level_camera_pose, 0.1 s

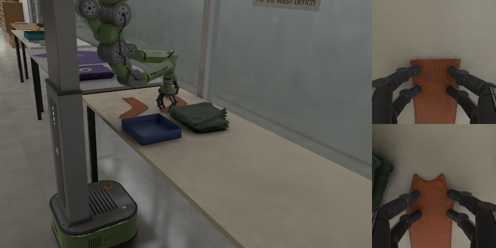R -78 639 1818, 0 100 -1, -89 0 46, 42, tips 19 -29 147, 18 29 146, -18 29 147, -18 -29 146. L -74 642 2117, 0 100 -1, 89 0 46, 42, tips 18 29 147, 18 -29 147, -18 -29 147, -18 29 147. Base. Camera 1459, 2 38 93, 100 -6 0
R481660704500600499411500546042t500500500i500500500m500500500r500500500 L481660779500600499589500546042t500500500i500500500m500500500r500500500 B500500500

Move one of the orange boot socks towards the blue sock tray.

R481661704500600500411500546042i500501500 L482661779500600499589500546042t500500501m500499500
